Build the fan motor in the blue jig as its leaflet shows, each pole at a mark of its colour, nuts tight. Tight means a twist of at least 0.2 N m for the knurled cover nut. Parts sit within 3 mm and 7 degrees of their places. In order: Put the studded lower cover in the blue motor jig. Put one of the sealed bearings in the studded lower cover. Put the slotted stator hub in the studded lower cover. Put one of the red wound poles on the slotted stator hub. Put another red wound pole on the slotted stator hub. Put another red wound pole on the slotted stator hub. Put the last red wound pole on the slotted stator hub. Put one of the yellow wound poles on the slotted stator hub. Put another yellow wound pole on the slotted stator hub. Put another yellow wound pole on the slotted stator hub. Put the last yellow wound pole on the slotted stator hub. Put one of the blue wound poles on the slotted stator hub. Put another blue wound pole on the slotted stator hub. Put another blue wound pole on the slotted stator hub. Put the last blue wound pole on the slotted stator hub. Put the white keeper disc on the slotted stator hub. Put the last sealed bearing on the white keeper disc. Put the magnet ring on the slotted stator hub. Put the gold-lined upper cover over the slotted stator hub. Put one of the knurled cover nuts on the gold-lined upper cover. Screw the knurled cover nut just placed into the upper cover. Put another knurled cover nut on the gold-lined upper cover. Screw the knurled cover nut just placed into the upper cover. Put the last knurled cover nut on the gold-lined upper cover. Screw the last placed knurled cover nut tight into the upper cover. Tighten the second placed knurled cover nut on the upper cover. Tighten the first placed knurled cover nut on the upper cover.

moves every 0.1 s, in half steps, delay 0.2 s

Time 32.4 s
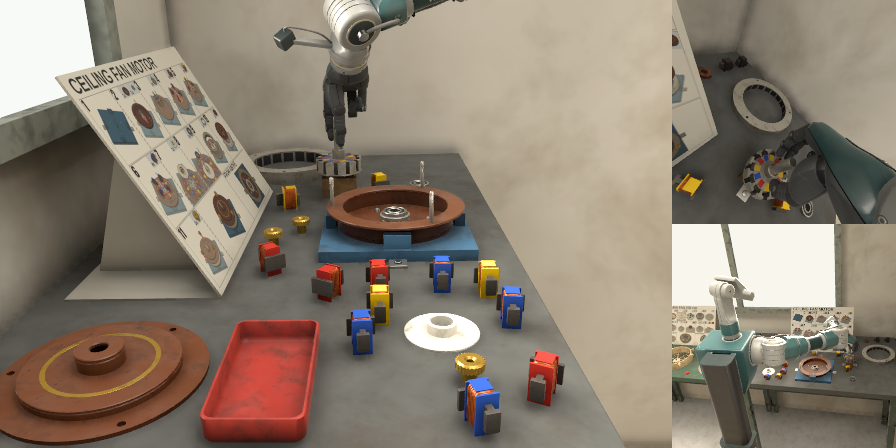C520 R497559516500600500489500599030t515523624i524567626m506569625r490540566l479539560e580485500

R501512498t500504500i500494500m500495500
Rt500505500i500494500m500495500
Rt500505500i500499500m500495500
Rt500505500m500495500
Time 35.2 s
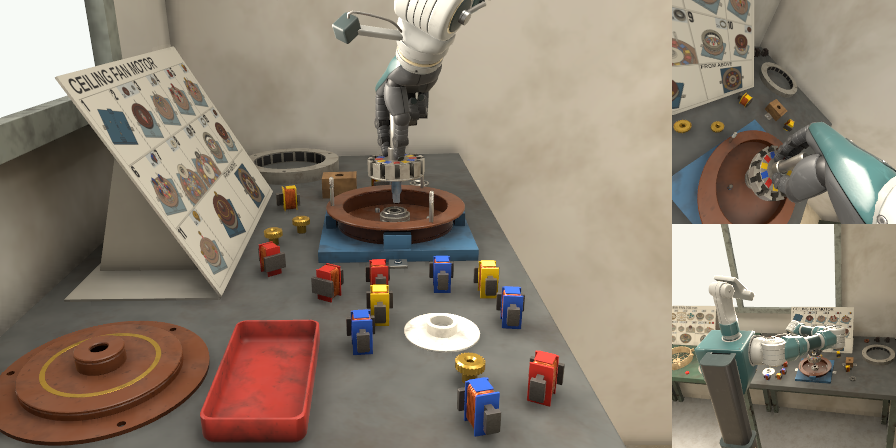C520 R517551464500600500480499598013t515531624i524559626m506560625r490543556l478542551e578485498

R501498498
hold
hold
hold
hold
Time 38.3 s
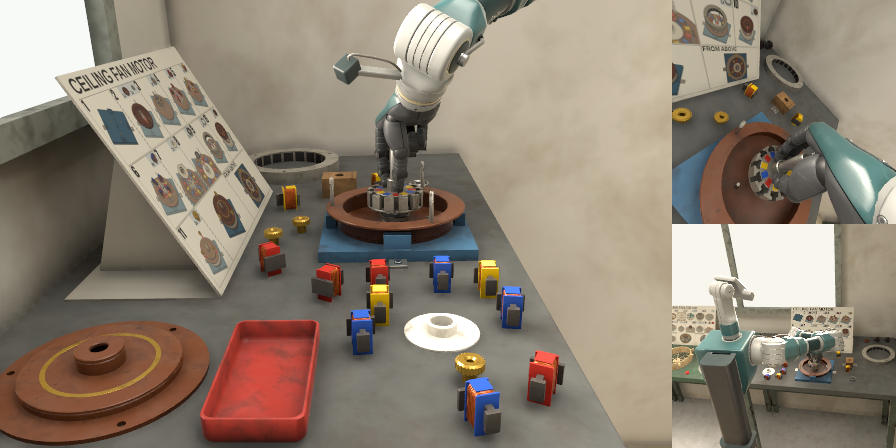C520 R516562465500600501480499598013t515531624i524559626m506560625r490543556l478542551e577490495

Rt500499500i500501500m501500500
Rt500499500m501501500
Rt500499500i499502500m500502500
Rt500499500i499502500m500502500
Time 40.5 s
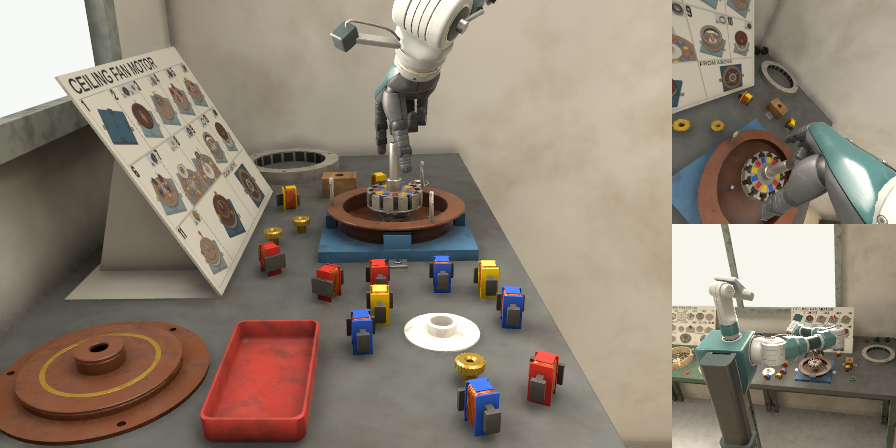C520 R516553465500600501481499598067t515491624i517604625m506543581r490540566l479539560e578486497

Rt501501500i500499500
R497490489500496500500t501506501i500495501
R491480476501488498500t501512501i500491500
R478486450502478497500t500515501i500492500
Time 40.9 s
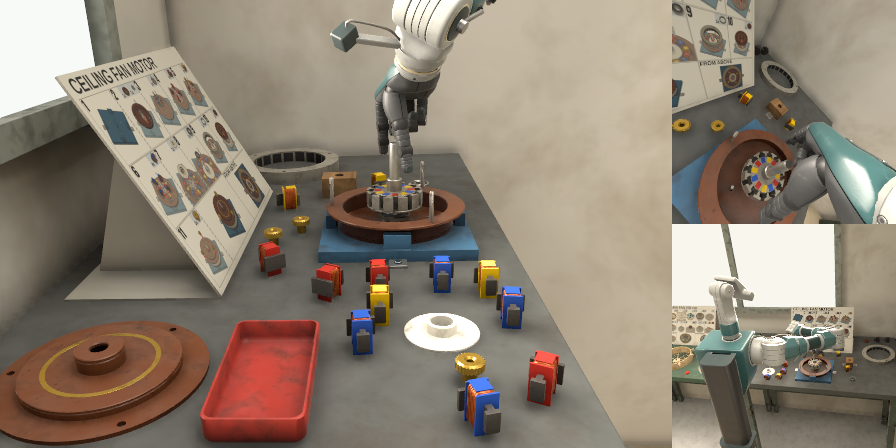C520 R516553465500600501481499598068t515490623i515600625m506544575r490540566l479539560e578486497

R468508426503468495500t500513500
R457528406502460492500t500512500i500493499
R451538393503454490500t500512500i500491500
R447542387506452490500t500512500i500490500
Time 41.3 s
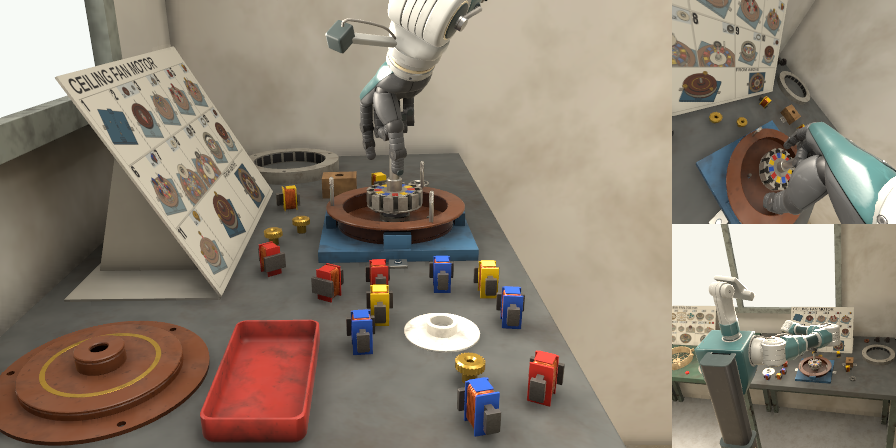C520 R511553453503600502463499593047t515506624i515591626m506544575r490540566l479539560e573485491

R448544385507450492500t500510500i500489500
R451542389507452492500t500508500i500489500
R454540395506454494500t500502499i500496499m500500499
R464532415505462496500t500497500i500498500
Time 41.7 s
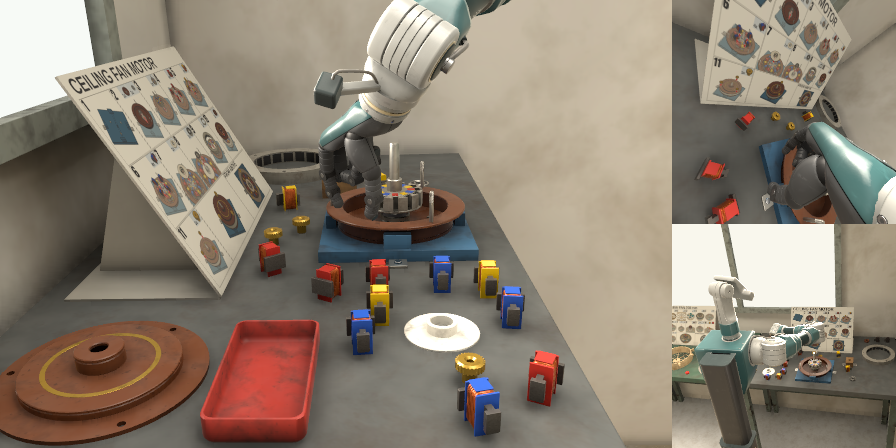C520 R498563428509599509430500572025t515520625i515576626m506544575r490540566l479539560e561490468

R477524440504474498500t500501500i500498500
R488512468503486499500t500508499i500490499m500500499r500500499l500500499
Rt499500500i500499500r500500499
R501500498t500501500i499500500m500500501r500500501l501500500
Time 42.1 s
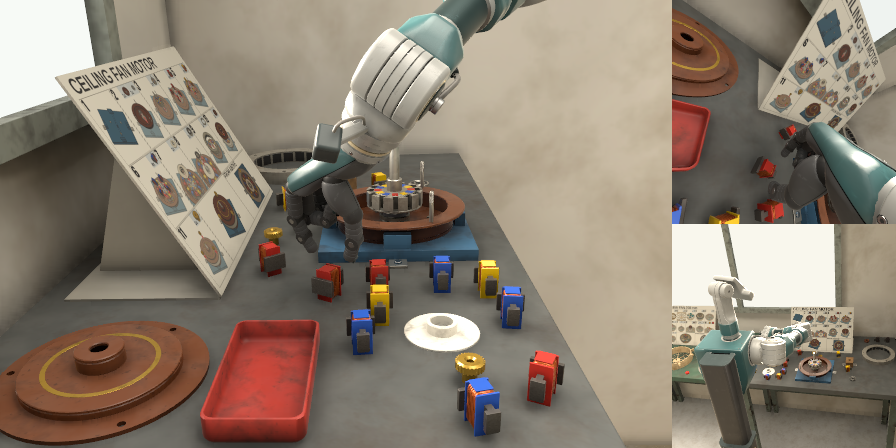C520 R492568414510598515417500556021t515522624i515571625m506544574r490540566l479539560e558492455

Ri500503500r500500501l500500501
Rt500500501i500499500
R501506498t500504500i500495500
R501518498t500505500i500496500
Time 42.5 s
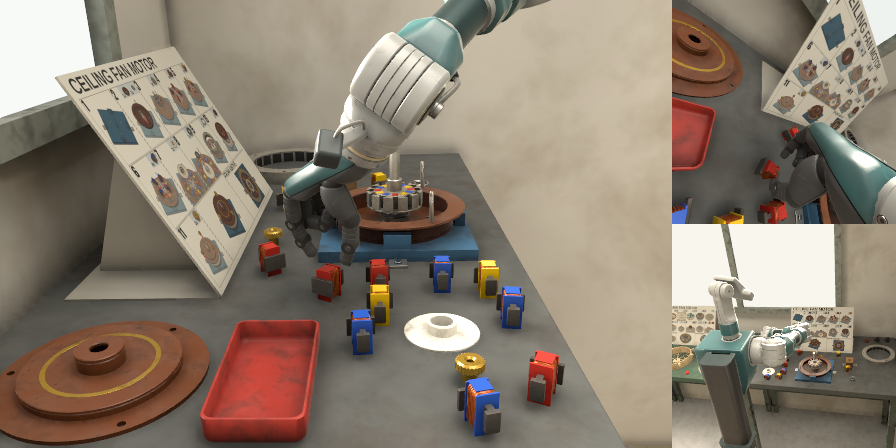C520 R492568414510598515417500556020t515522624i515571625m506544574r490540566l478539560e558492455

R503526499t500506500i500495500
R504524498t500505500i500495500
R504516498t500505500
R501506498499502502500t500505500i500495500
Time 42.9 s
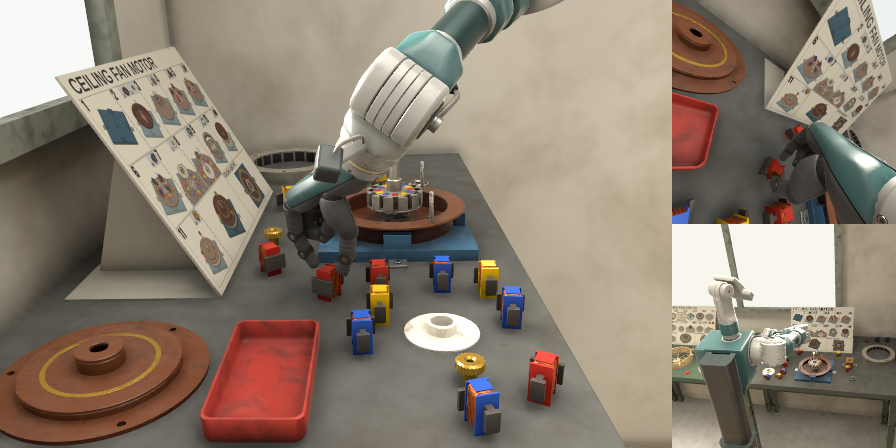C520 R492573414510598515417500556011t515528625i515565625m506544574r490540566l478539560e558494453

Rt500505500i501495500
R501498498500500500500t500505500i501495500
Rt501511497i502489497m500500499r500500499l501500499
Rt503526489i504475489m500500497r500500497l501500497
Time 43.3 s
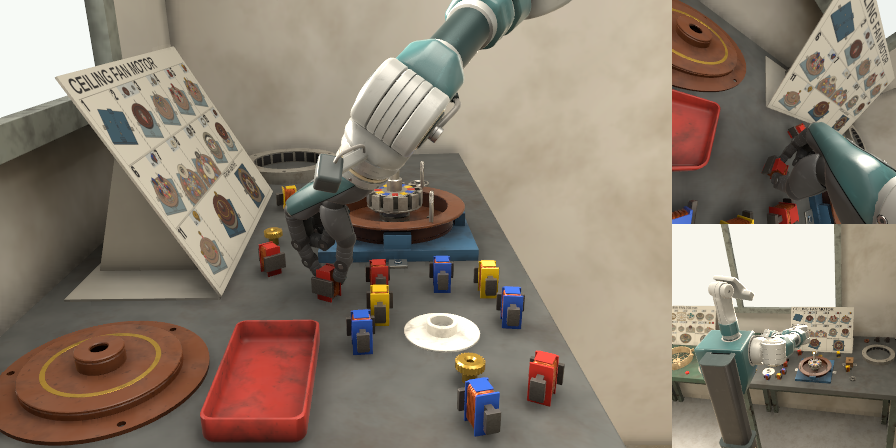C520 R492574414509599514417500557006t515532625i516562626m506544574r490540566l478539560e559495453

Rt505539479i507463478
R504498498t505540478i507462477m500500497r500500497l501500497
R510488506502496501500t506541478i507460476m500500497r500500497l501500497
R519472520502490504500m500500497
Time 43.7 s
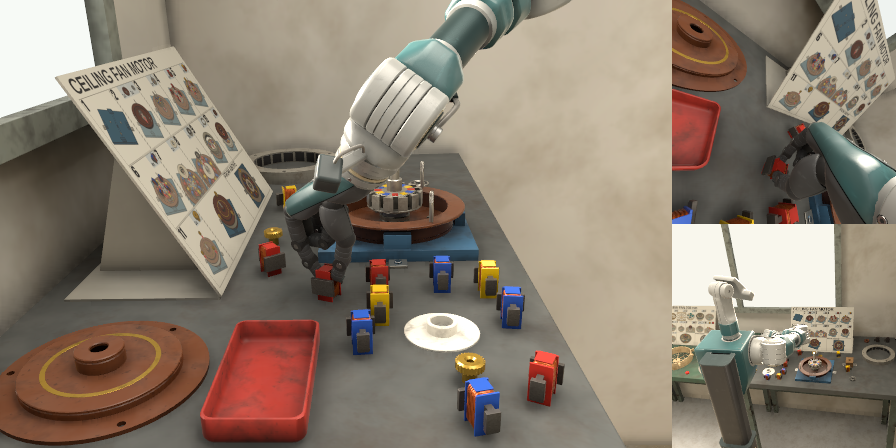C520 R492574414510599514417500556003t515534624i516560625m506544571r490540563l479539557e559495453

R532458544503482506500m500500497r500500497l500500498
R551454568504472509500m500500497r500500497l500500498
R565448584505464512500
R571446589505460512500m500500497r500501497l500501498e561460639
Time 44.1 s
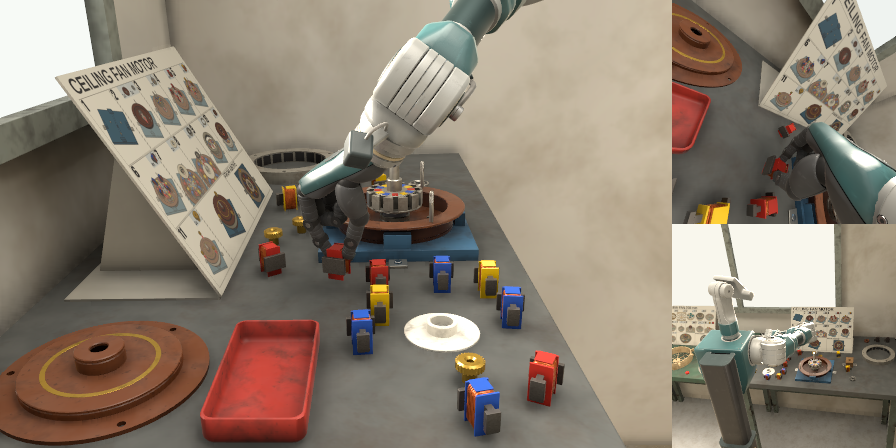C520 R498567423503598517411495545003t515534624i516560626m507544568r490540560l479539554e561489469

R570446587505460512500e575462631
R566450582505462512500t507540478m500500497e585460621
R555468569503468511500e581470595
R544492553501474510500m500501498r500501499l500501499e561470563
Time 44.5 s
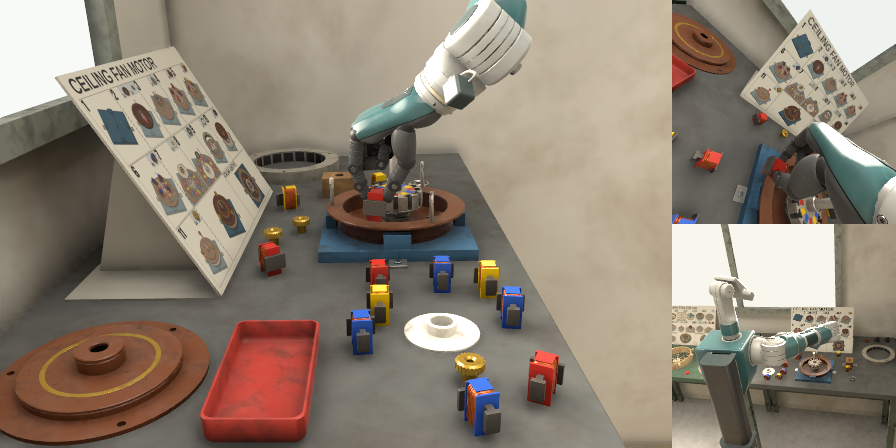C520 R510557440490598520403486522003t515534624i516560626m507544565r490541557l479540552e571482491

R531514527500482504500e514446520
R516520509e466416478
R502514504i508460476r499502499l500501500e451414456
R499506506e463436460
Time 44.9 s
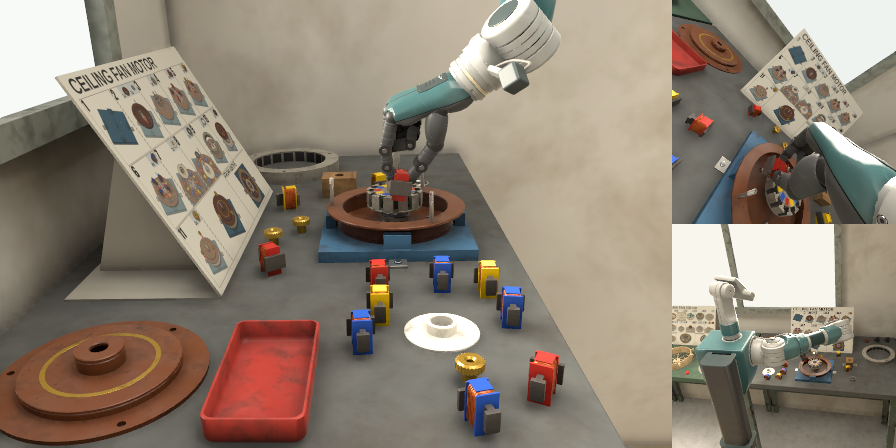C520 R517557449481597517402480505003t515534624i516560626m507545563r490542556l478541551e580469502

R503502506e480466475
Re493486492
R503500499
hold
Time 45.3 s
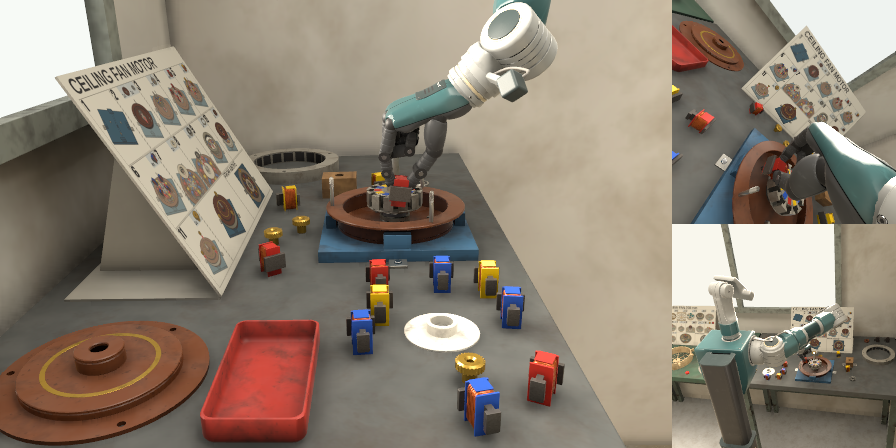C520 R517558450481597518402480505003t515534624i516560626m507545563r490543556l478542551e575460497

hold
R503498495502502501500e487482483
R504498498e476466465
R503496499501502503500e483474474
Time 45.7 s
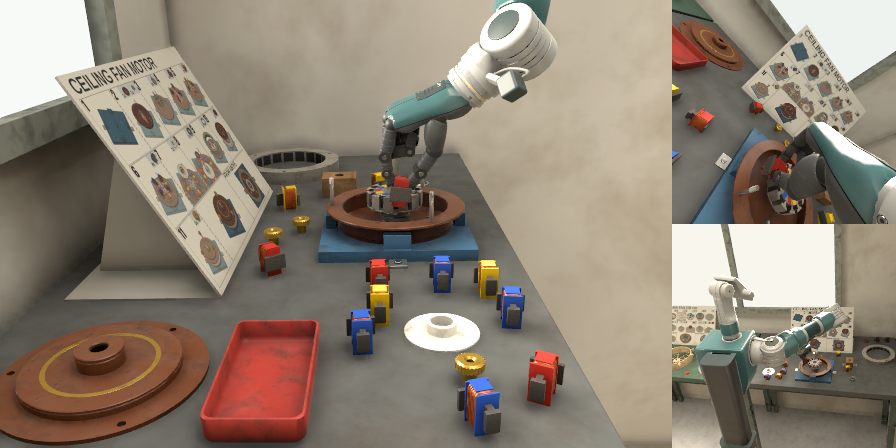C520 R517558450481597518402480506003t515534624i516560625m507545563r490543556l478542551e574459495

hold
hold
hold
hold
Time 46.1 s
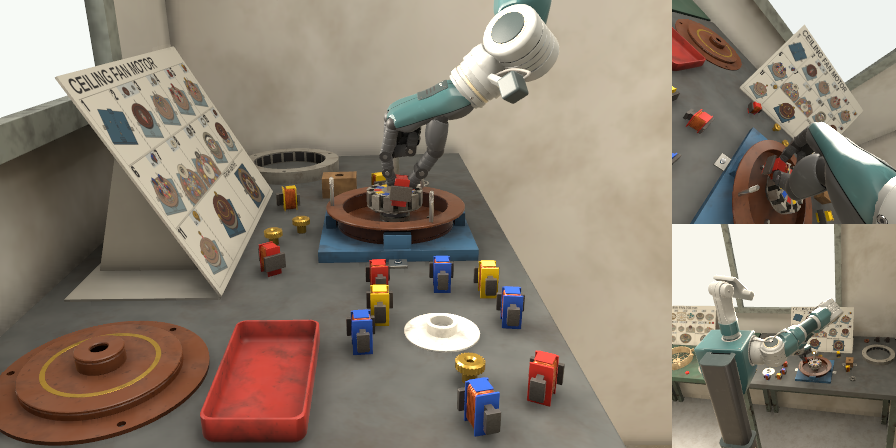C520 R517558450480596518402479506003t515534624i516560625m507545563r490543556l478542551e572455492

R498500496499502497500
R494500499499504495500t508540478e502506504
R493500500499506495500
R497502501e506512510
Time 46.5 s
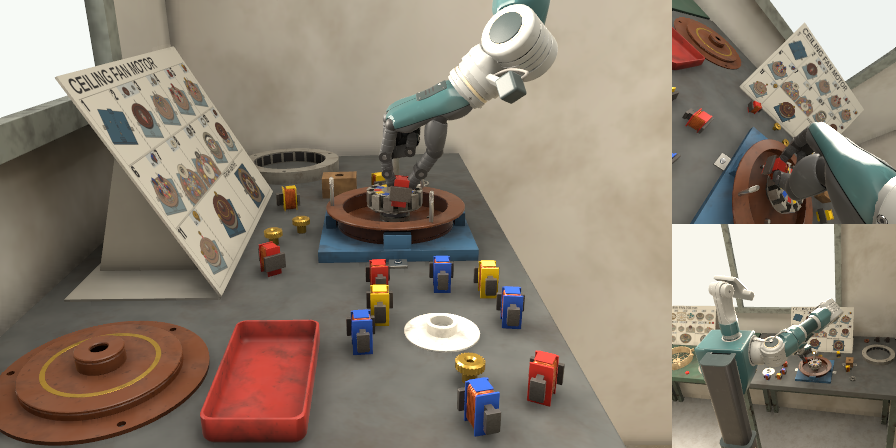C520 R516558450482597518402481508003t515534624i516560625m507545563r490543556l478542551e572456492

R499502497e508518514
R503504499e507520511
R503504499e507518511
R504502498e507514511
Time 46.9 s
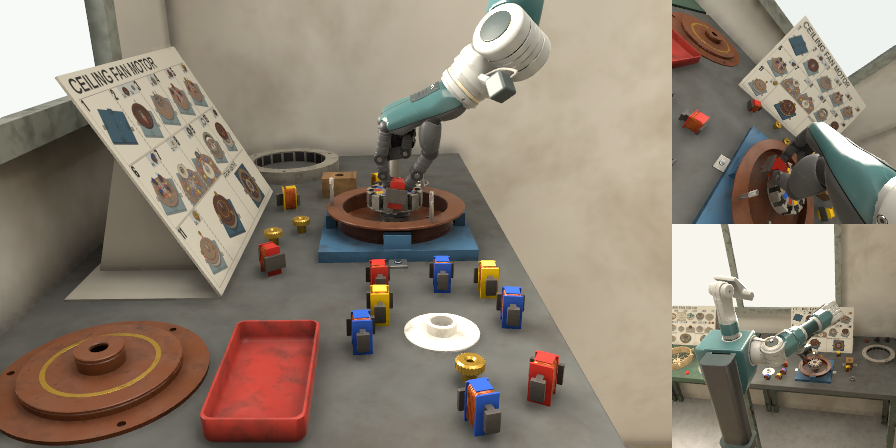C520 R516559451484597518402482510003t516534624i516560625m507545563r490543556l478542551e573459494

R502502497498500499500e509518512
R498504499499500490500e509512512
R494504499498500483500e507510508
R494504499498500483500
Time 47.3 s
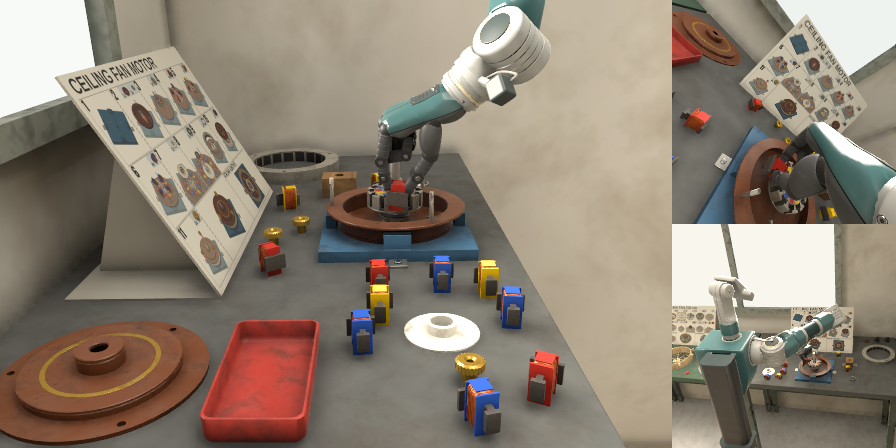C520 R516560451487598517402485510003t516534624i516560625m507545563r490543556l478542551e574462496

R497504498499502486500e500508500
R499504497
R502508497e502518504
R502510497e505520507
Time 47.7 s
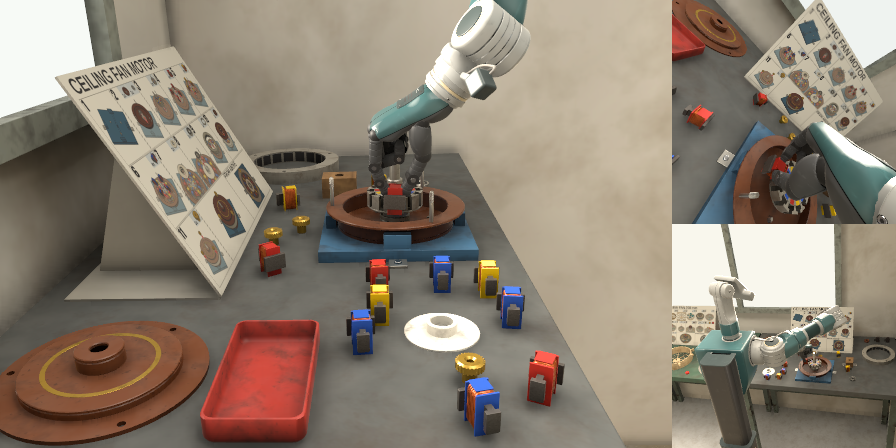C520 R515561451497599517401495511003t516534624i516560625m507545563r490543556l478542551e574463496

R503510499e507524508
R501508498
R501506498e508518507
hold
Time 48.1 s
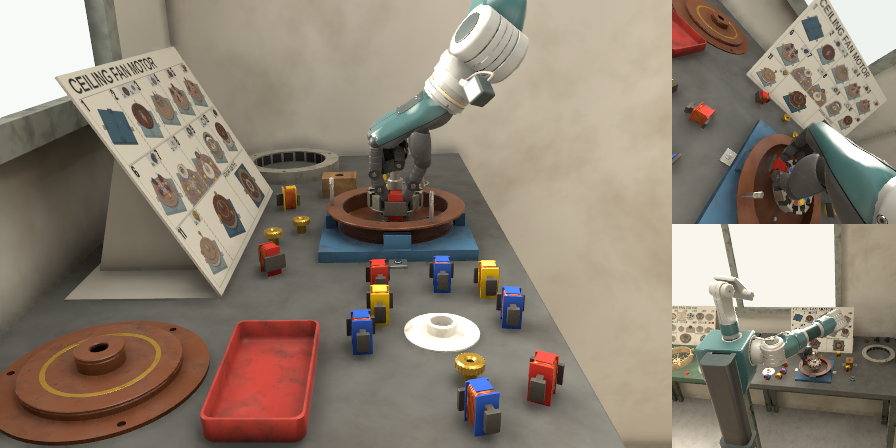C520 R515563451497599517401495511003t516534624i516560625m507545563r490543556l478542551e575466497

R504500498
hold
hold
Rt504531486i506468484
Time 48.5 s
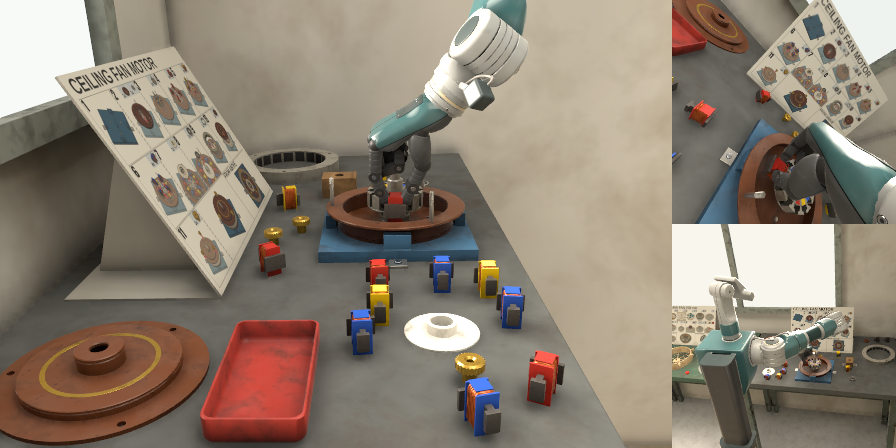C520 R515564451497599517401495511003t516534624i516560625m507545563r490543556l478542551e576468498

Rt501511496i502488496e506510506
Rt500499500i500501500
Ri500501500e508514507
Rt501499500i500502500
R501496498t501499500i500502500
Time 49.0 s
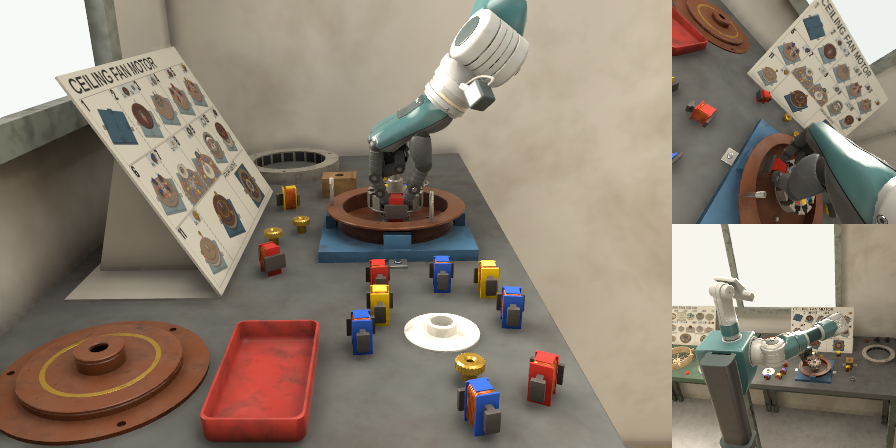C520 R515564451497599517401495511005t516533624i516561626m507545563r490543556l478542551e576470499

R499482490500498500500t500494499i499505499m500500502r500499501l500499501
R497468482497496501500t499489499i499510499r500499502l500500503
R492472461496496500500t499491500i499507500m500499507r500498506l500499504
R487488442492494498500i500504500m500500506r500499504l501498506
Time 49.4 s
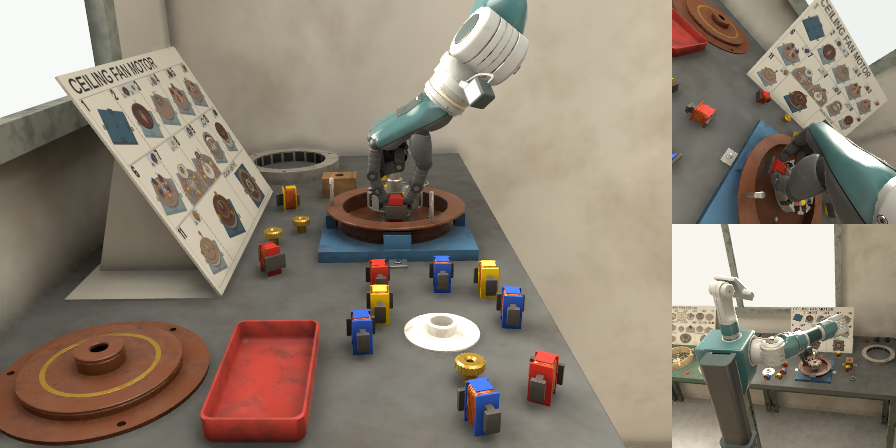C520 R515563450497599517401495510010t516530624i516564626m507545563r490543556l478542551e577470499

R482512416489490496500t500499501m500500506r500499507
R476530401486486496500m500499505r500499505l501500502
R476536396486486496500t500501500r500499503l500500502
R479532405486488496500m500500502r500500502
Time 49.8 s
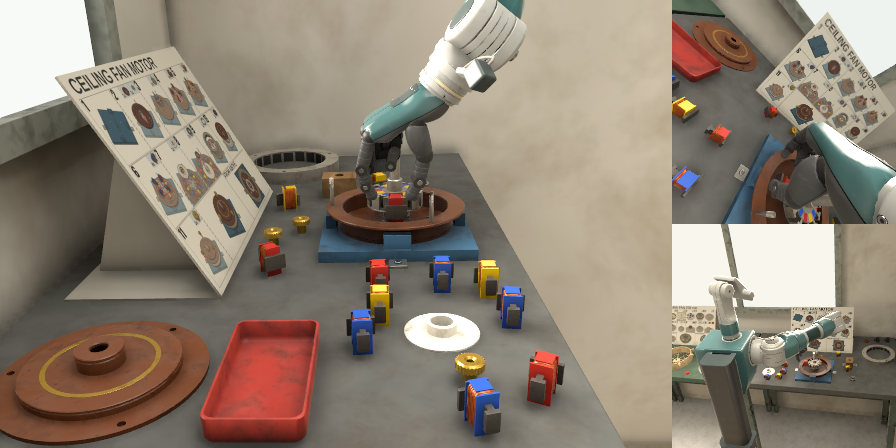C520 R511561436498600510400498504022t515521624i515572625m507544571r490541563l478539558e570472491

R485524427489490498500m500500501
R491516451494494499500l501499501
R498506476496498500500
hold
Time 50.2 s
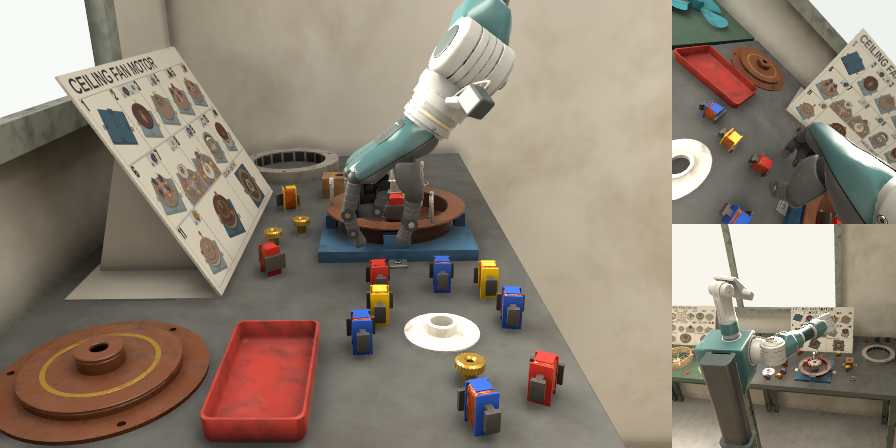C520 R507567419500600502400500497020t515522624i515572625m507544574r490540566l478540559e565476483

R501500498
R501500498
R501502498t500502500i500498500
R503510499t500505500i500496500
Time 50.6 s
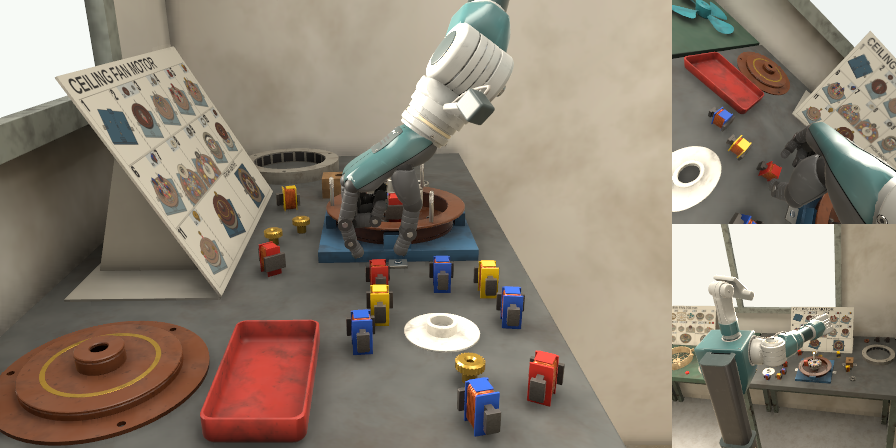C520 R507568416500600500400500496020t515522624i515572625m507543574r490540566l479539560e564477481

R503520499i500496500
R503526499t500504500i500496500
R501522498502500501500t500504500i500496500
R501512498i500496500
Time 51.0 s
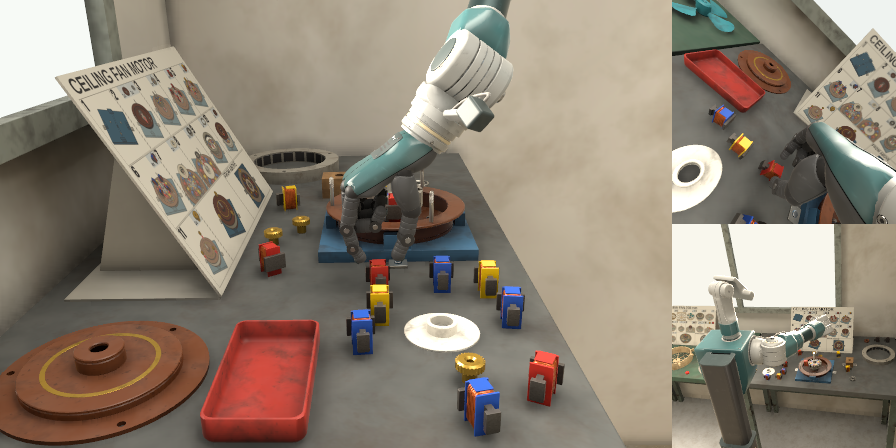C520 R507571416500600500400500496015t515526624i515569625m507543574r490540566l479539560e564479481

Rt500504500i500496500
Rt499504500i500496500
Ri500496500
Ri500495500
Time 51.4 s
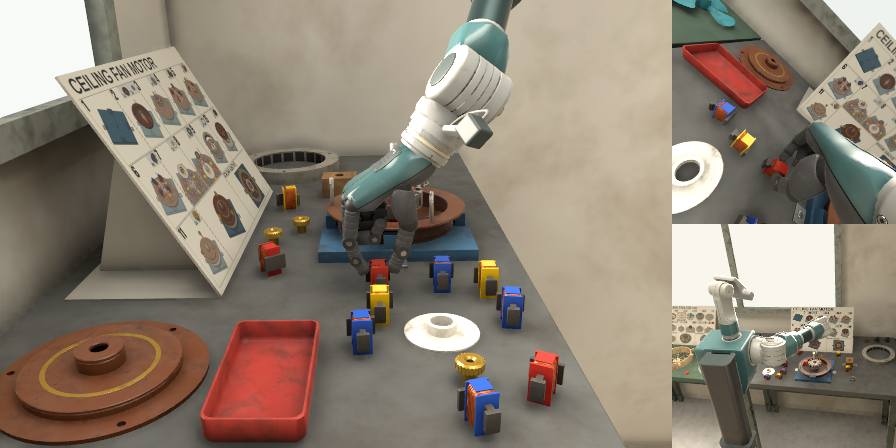C520 R506574417500600500400500496008t516531624i515564625m507543574r490540566l479539560e564481480

Rt501507498i501493498
Rt503523491i504478491m500500498r500500497l500501498
R502498501t505537481i507466481m500500497l501500497
R506484510t506540479i508463478m500500497r500500497l501500497
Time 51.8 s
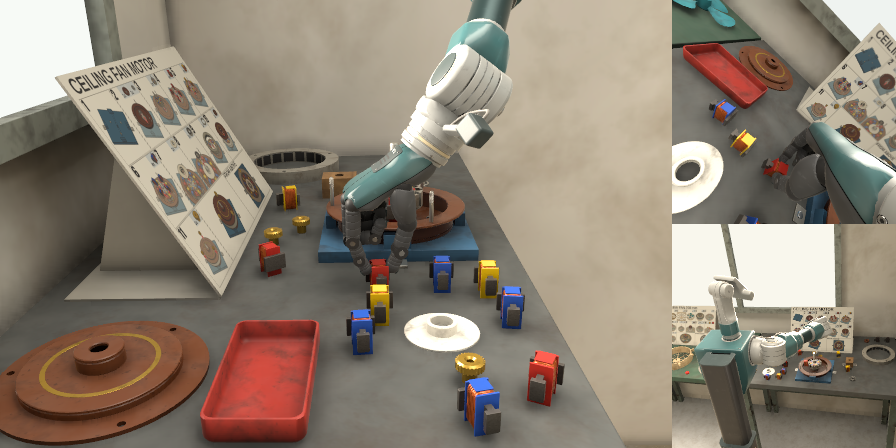C520 R506574416500600500400500496006t515532625i515561626m507543574r490540566l479539560e564481480

R508466526501502503500i508462477m500500497r500500497l501501497
R512446551500502504500m500500497r500500497l501500497
R516432572499504506500m500500497r500500497l500500498e541452570
R519424587499504509500m500500497r500500497l500500498e555446580
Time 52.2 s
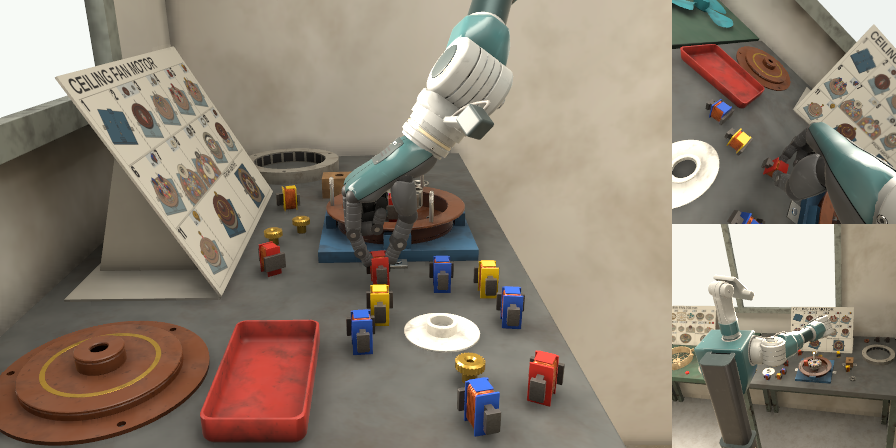C520 R507569420499600500400499497003t515534624i516560625m507543570r490540562l479540556e567477486

R520420590499504509500
R520420590500504507500m500500497r500501497l500501498
R520420590500506507500
R519422587500506507500m500500497l500501498
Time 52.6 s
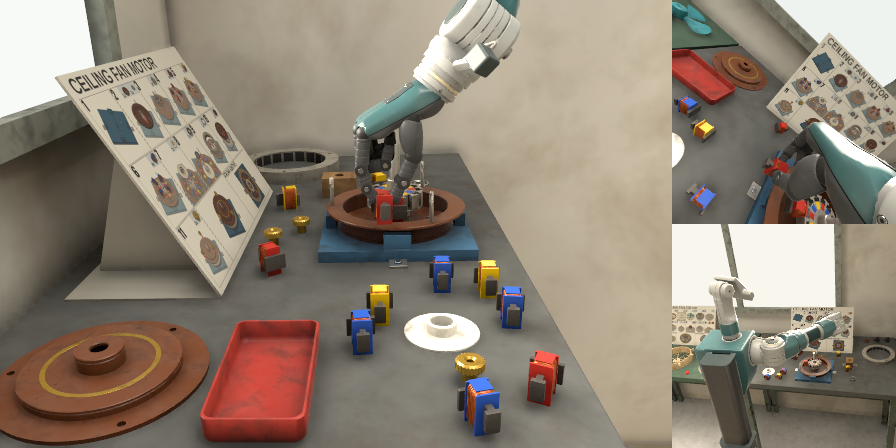C520 R511553439493600500400493500003t515534624i516560625m507544567r490540559l479540553e581466503

R520428585499504509500
R519450583499504509500m500501498r500501499l500501499
R519476580502504508500
R517500574503504506500
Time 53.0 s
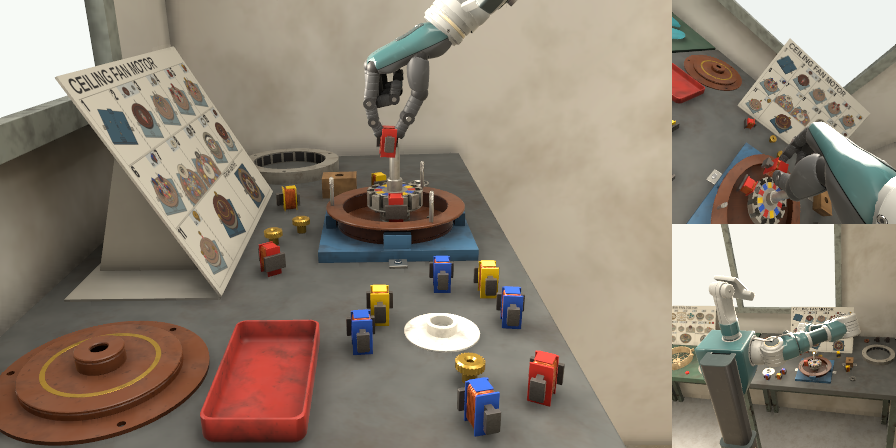C520 R514538458486599500401486503003t515534624i516560625m507544564r490541557l478541551e599462516

R515522566501504505500r499501499
R512550551500502504500
R508572535500502504500
R508576523
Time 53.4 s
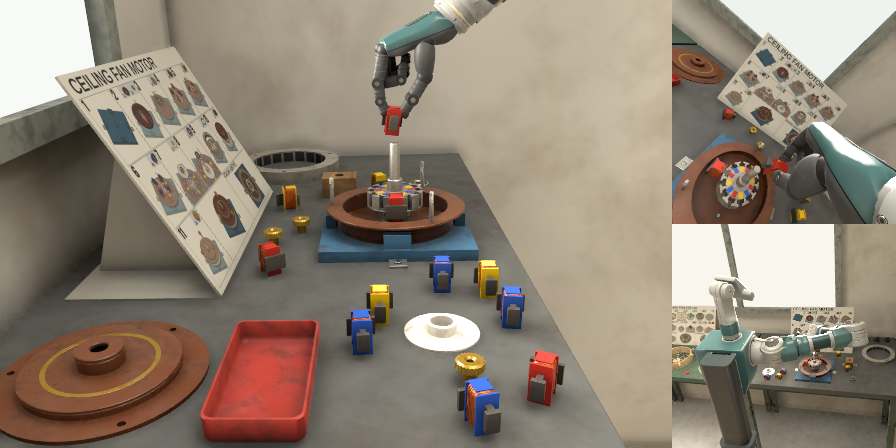C520 R517540473482598501402482506003t515534624i516560625m507545563r490542556l478542551e610465520

R507566516e501538498
R504544509e507540500
R504528505e507534500
R503512499
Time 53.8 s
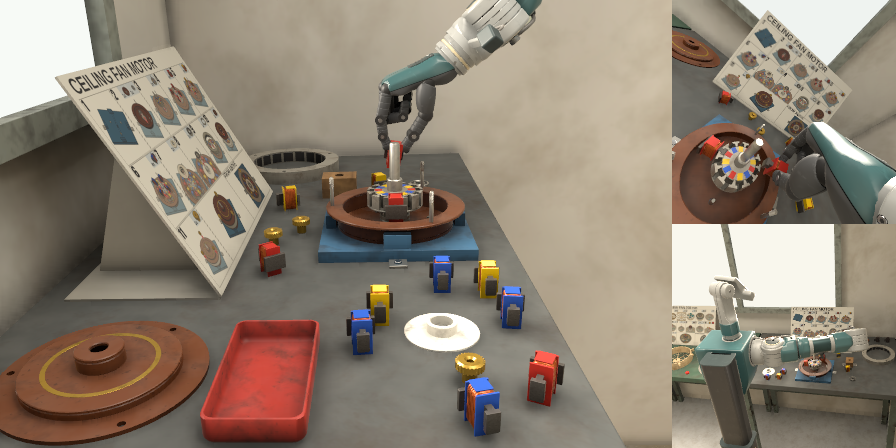C520 R518553478481598501402481506003t515534624i516560625m507545563r490542556l478542551e610470520

R502506497
hold
hold
hold
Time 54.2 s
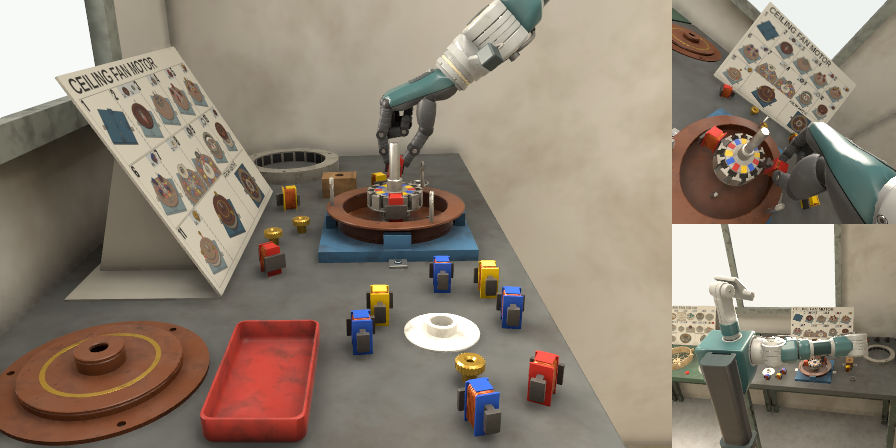C520 R518558479481598501402480506003t515534624i516560625m507545563r490542556l478542551e610475520

Re506508501
Re511518502
Re515524502
Re513524501
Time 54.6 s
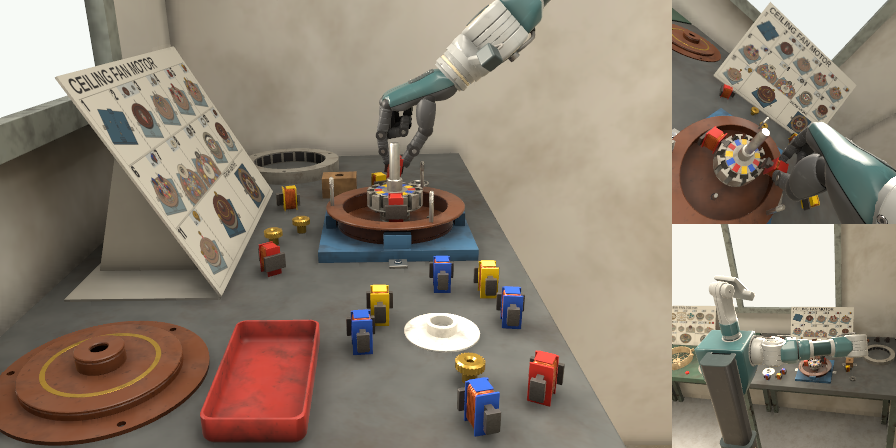C520 R518558479481598501402481506003t515534624i516560625m507545563r490542556l478542551e611477520

Re516528500
hold
Re516524500
R499498497501500503500e514526499
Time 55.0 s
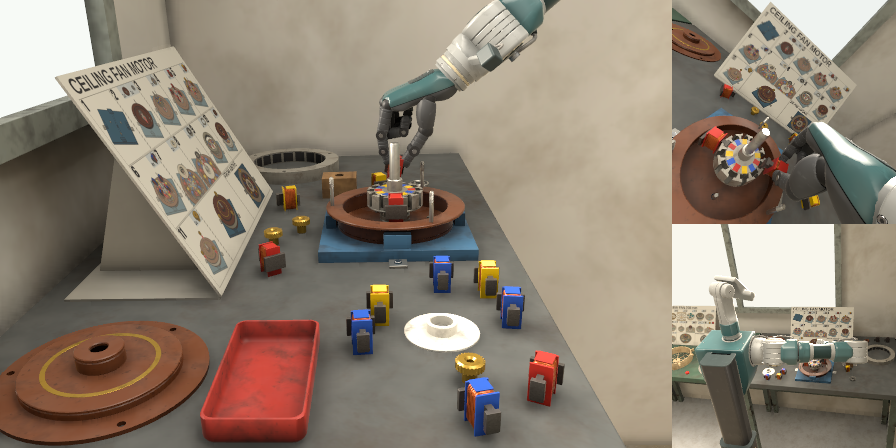C520 R519558479481598501402481506003t515534624i516560625m507545563r490542556l478542551e614481520

Re514524499
R500498496e515528497
R501500491500504504500e520544493
R504502493499508509500e527554490
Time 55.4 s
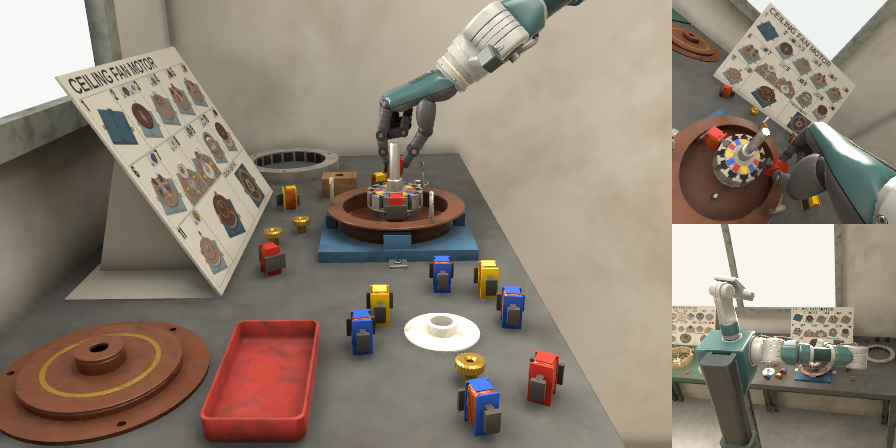C520 R518558479480598502402480506003t515534624i516560625m507545563r490542556l478542551e617487520

R504502498500506507500e523540492
R503502502
R500502500e506512497
R501504498e506514497
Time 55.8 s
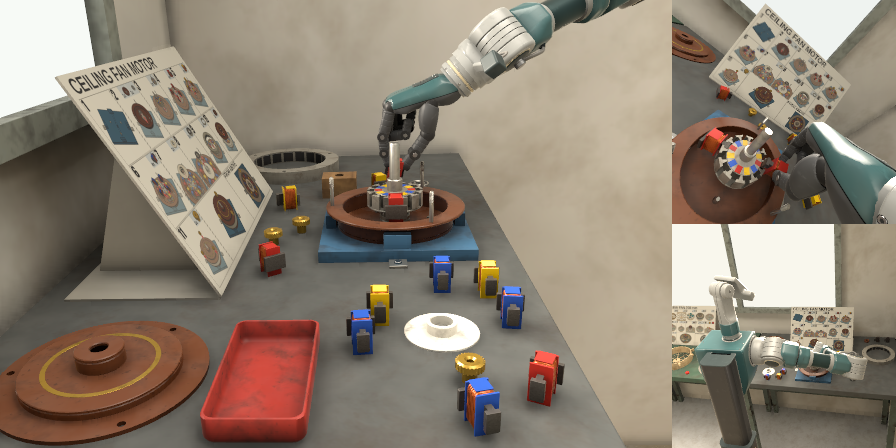C520 R518559478476597502403476510003t515534624i516560625m507545563r490542556l478542551e621495518

Re506514497
R502502497501500498500
R497502498500500488500
R491502499500500477500
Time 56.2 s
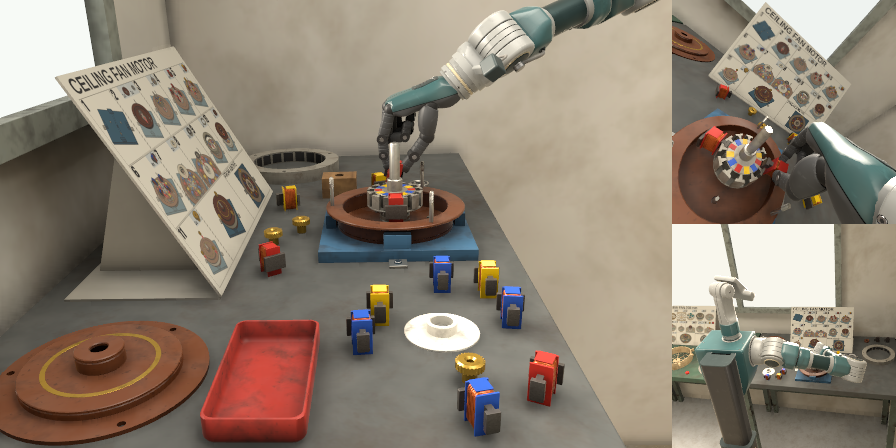C520 R519560478477597502403477510003t515534624i516560625m507545563r490542556l478542551e622498518

R489500498499500474500
R492502498500498477500
R497504498499498486500
R501508498
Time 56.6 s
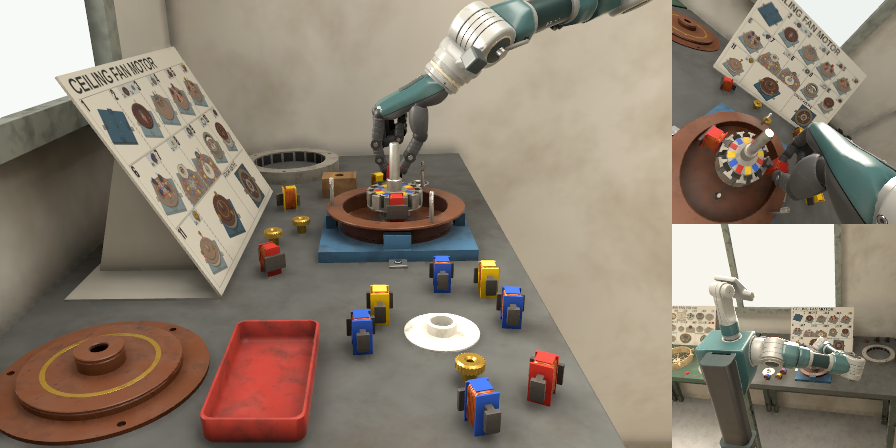C520 R517561478493600501401493509003t515534624i516560625m507545563r490542556l478542551e616498516

R504510498
R502510497
R501508498
R501504498
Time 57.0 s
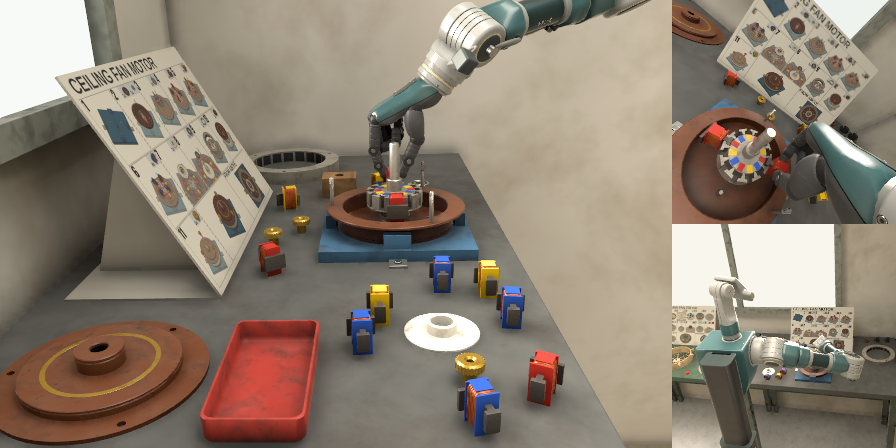C520 R517563478496600501400496509003t515534624i516560625m507545563r490542556l478542551e615498516

hold
hold
hold
hold
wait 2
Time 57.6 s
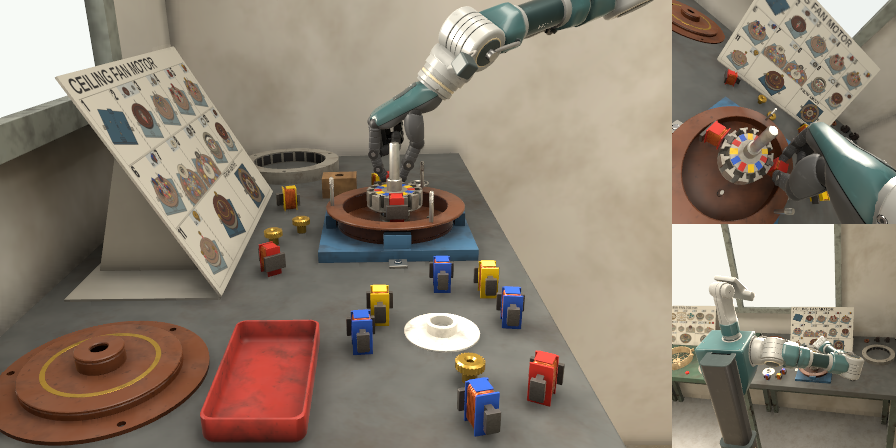C520 R517564478496600501401496509003t515534624i516560625m507545563r490542556l478542551e615499515

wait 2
Rt504528488i505471486
Rt501509497i501491497
Rt500499500i500501500
Rt500499500i500501500
Rt500499500i500501500
R501496498t500498500i500502500
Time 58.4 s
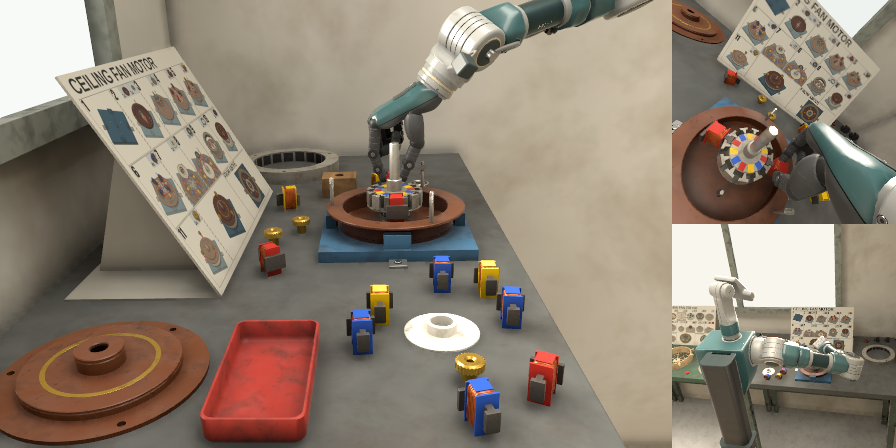C520 R517564478496600501401496509006t515533624i516562626m507545563r490542556l478542551e615499515

R503478490500502500500t500493500i499506500m500500502r500499502l500499501
R507456481t500489500i499510500m500499506r500499504l500499504
R508430466500502500500t500492500i499507500m500498507l500499503
R510414455500504500500i500503500m499499507r500499506l501499505
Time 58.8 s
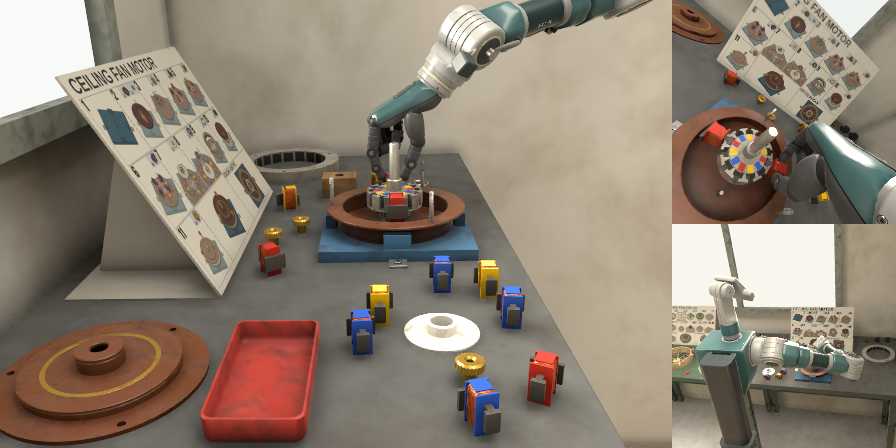C520 R517561477496600501401496510013t515528624i515567626m507545564r490542557l478541551e615498516

R511420449500506500500m499500505
R510440446501506498500m499501504r500499505l500500503
R513474429501506498500r500500502l500500502
R516500408501508498500r500500502
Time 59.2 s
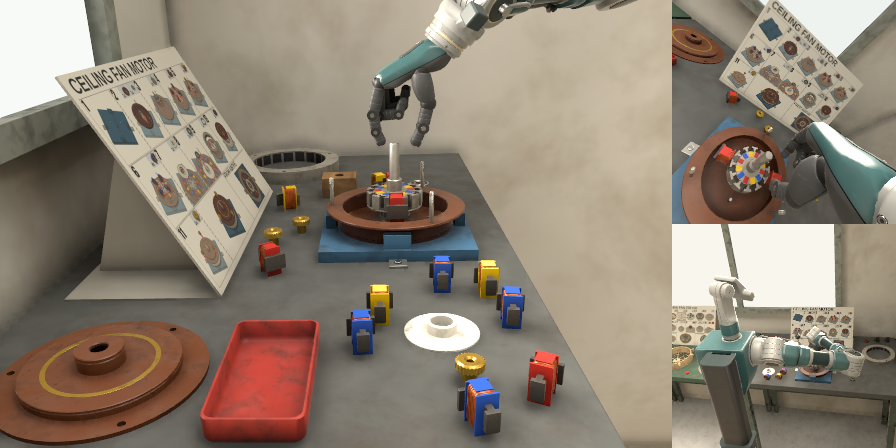C520 R519545469495600501401495513021t515522624i515572626m506543572r490540563l478540557e611496515

R523520388499512497500
R523526380498514499500l501500501
R525532376500512500500
R525532376501512498500e447568412
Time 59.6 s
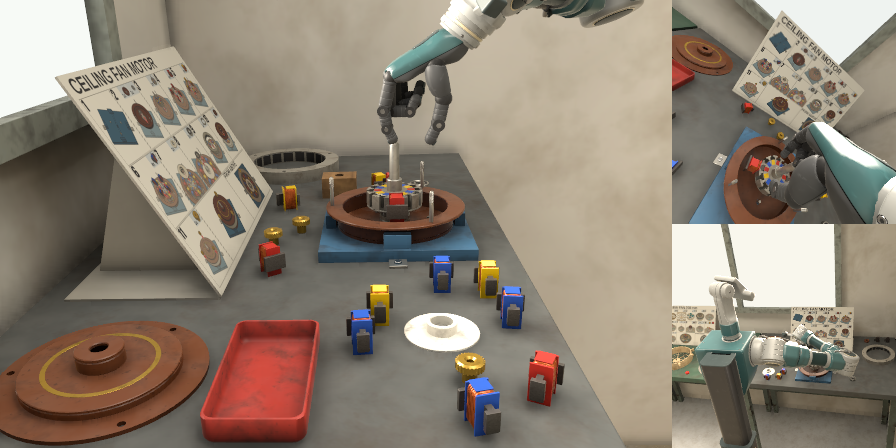C520 R522546449497600501402497520021t515522624i515572626m506544574r490540566l478540558e600507505

R523532375499514497500l500499501e440548412
R524532373499514497500e425514418
R525530376500512500500e415486419
R524530378500512500500e415476412
